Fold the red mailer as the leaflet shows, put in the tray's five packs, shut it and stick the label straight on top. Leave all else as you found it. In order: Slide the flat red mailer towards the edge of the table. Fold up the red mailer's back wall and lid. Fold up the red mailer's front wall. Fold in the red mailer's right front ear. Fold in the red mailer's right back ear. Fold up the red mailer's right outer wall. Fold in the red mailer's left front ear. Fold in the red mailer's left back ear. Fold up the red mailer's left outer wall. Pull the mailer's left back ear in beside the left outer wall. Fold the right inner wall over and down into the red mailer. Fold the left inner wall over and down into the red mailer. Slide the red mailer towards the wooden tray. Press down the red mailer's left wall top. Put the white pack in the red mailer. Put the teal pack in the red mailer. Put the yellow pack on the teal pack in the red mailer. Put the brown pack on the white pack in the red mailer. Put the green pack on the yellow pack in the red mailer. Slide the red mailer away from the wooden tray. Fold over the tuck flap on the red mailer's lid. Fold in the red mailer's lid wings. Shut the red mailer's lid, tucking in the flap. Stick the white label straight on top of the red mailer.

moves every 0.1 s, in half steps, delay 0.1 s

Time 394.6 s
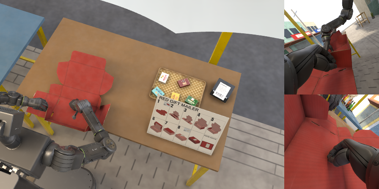C563 R411932446500600500426500567000t512538602i518543603m503543603r489547602l477549592e467885368 L366919440548587489412548496002t513468605i518454605m503453606r490453602l477451591e270849424

Rt502508497i499497499 L448502555487486507500
Rt502507497i500498499m501500500 L450502561489484507500
Rt502506498i500499500 L459500575493484506500
Rt502504499i500499500m500501500 L473496588495484505500
Rt502506498 L486492607499486504500
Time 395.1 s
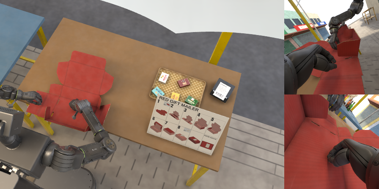C563 R411932446500600500426500567000t512537602i518543604m504544604r489547602l477549592e467885368 L356919453545588487411543483002t513468605i518454605m503453606r490453602l477451591e268845424

Ri500498500m499499500 L495492615501486504500
Rm500499500 L506506618502488506500
L513524614498488509500
Rt501505498i500500499 L524544607495488514500
Rt501503499i500501500m500501500 L529558604496488517500
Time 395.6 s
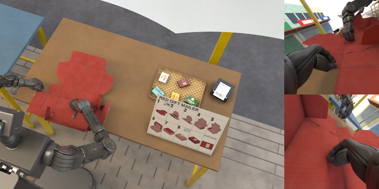C563 R411932446500600500426500567000t512537603i518542604m504544604r489547602l477549592e467885368 L356921477543590489412539474002t513468605i518454605m503453606r490453602l477451591e276847431

Rt501502500 L534568599497488519500
Rt501505499i499499500 L541566588497490519500
Rt502508497i499497499m500499500 L564544549493498512500
L583514503491506504500
Rt502506498i500498500 L563484463496502501500t499503500
